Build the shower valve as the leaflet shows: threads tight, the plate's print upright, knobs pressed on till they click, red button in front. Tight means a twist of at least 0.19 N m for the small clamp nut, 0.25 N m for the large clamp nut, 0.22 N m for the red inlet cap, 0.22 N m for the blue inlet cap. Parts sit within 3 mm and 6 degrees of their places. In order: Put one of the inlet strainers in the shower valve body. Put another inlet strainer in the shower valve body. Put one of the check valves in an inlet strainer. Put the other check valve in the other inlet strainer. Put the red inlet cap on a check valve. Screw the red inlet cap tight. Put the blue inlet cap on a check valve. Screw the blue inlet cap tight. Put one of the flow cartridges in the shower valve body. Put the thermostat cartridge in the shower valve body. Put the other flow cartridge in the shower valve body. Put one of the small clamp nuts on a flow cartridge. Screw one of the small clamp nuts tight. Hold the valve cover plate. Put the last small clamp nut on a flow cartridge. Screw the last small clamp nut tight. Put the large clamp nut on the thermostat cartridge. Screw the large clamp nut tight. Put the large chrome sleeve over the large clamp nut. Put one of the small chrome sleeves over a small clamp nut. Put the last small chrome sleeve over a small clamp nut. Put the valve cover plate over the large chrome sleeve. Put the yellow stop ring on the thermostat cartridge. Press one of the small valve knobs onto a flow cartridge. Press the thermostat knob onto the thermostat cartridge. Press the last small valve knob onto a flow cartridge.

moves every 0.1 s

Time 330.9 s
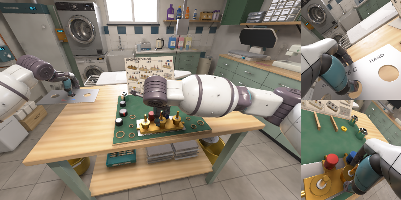C533 R515600359499600501558500581032t521522653i522593655m508556579e613556323 L380585403497598518517518403050t522477653i530407655m506407655e352571264 E490533

R500499500499497498500i500501500e501476502
R500499500499475499500t501499500i500501500 Lm500505498
R500500499500456500500t501496500i500503500
R501499499500450500500t500496500i500506500m500500503
R501498499500451501500m500498510
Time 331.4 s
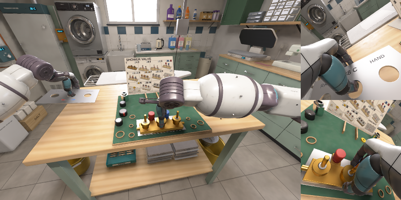C533 R514600359502600499499501600038t522518653i522597655m508556580e626549315 L380584403497598518517518403050t522477653i530407655m506407654e351571264 E490533

R500499500500453501500i500503500m500499508
R501500500501456502500i500500499m500499512e532498470
R501500500500458502500i500499500m500501512
R501499500500461502500m500500510
R500500500500463502500m500501507
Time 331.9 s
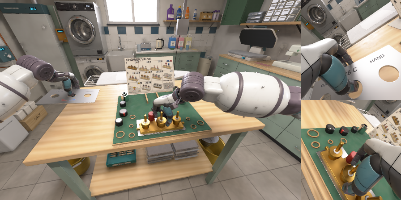C533 R514600359501600501428501569038t521517653i522598655m508555597e641549302 L380585403497598518517518403050t522477653i530407655m506407654e351571264 E490533

R500500501499464501500m500500501
R500500501499465501500e498499502
R500500501499465501500
R501499501499465501500m500499497
R501500500499462500500e483528514
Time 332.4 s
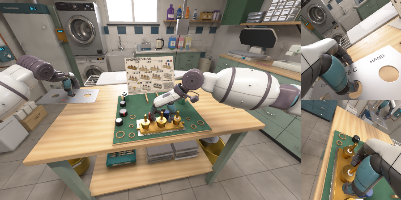C533 R515600359500600501400500509038t521517653i522598655m508554597e639550304 L380584403497598518517518403050t522477653i530407655m506407654e351571264 E490533

R500500500499458500500m500499497e473539520
R500502500499458500500t500503500i500497500m500500497
R499501500499462499500t500505500i500495500
R499500499499472499500t500505500i500495500
Rt500504500i500494500
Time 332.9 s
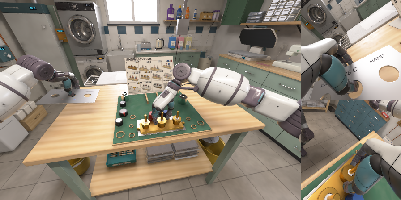C533 R514600359499600500415499447032t521522653i522594655m508554593e626562313 L380585403497598518517518403050t522477653i530407655m506407654e352571264 E490533

R501499500499500499500t500504500
R501499500500506499500i500499500
R501500500500516500500i501494499
R501500500500533500500t501510498i502486497m500500497
R501499499500544500500t502517497i503479496m500499496e531485476
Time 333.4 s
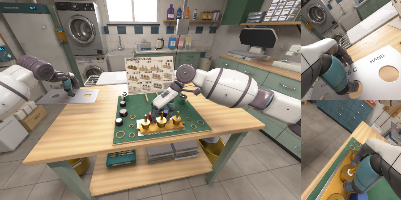C533 R514600359501600499402501480028t521524653i522592655m508554592e630561310 L380585403497598518517518403050t522477653i530407655m506407654e352571264 E490533

R501499499501543501500t502516497i502481496
R501498499501540502500t502515498i502483497m500500496e523487480
R501498499501538502500t502513498i502484497m500500496
R500498499501536501500i502485498m500500496e513487489
R500498498501536501500t501511498i501487498m500500496
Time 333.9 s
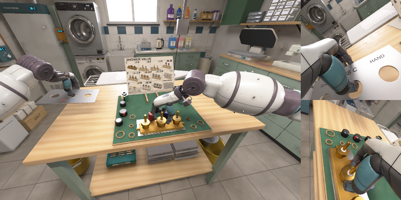C533 R514600359501600499414501551028t521524653i522591655m509553585e641554301 L380585403497598518517518403050t522477653i530407655m506407654e351571264 E490533

R500498498501536501500t501510498i501488498m500500496
R500498498500537501500t501509499i501490498m500500496e494500505
R499498499500539500500t502508499m500500496
R499498499501542500500t502507499m500501497e480502519
R499498499501546499500t502508499 Lt499487499i500510498m500504500
